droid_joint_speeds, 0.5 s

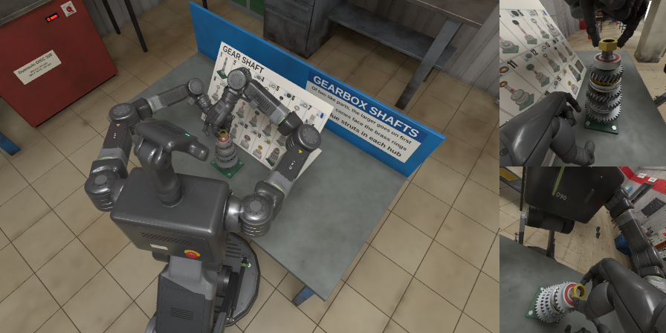R joints 86 23 -63 91 118 -100 -64, 388 -37 1017, 0 -1 -100, -76 65 0, 14, tips 15 27 124, 15 67 125, 7 45 63, -10 42 56, -22 42 50. L joints 83 20 -88 62 128 -80 -44, 463 21 876, -51 0 -86, 1 100 0, 39, tips 16 -10 115, 15 -84 116, 6 -44 74, -10 -40 66, -22 -39 60. Torso joints 256. Base. Camera -265 -270 1924, 50 10 -86, 18 -98 -1

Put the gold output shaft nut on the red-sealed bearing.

[-0.06, 0.11, 0.01, 0.16, -0.11, 0.21, 0.27, 1.00, 0.000, 0.000, 0.000, 0.000, 0.000, 0.000, 0.000, 0.000, 0.000, 0.000, 0.000, 0.000, 0.000, 0.000, 0.000, 0.00, 0.00, 0.00, 0.00, 0.00, 0.00, 0.00, 0.59, 0.000, 0.000, 0.000, 0.000, 0.000, 0.000, 0.000, 0.000, 0.000, 0.000, 0.000, 0.000, 0.000, 0.000, 0.000, 0.000, 0.000, 0.000, 0.000]
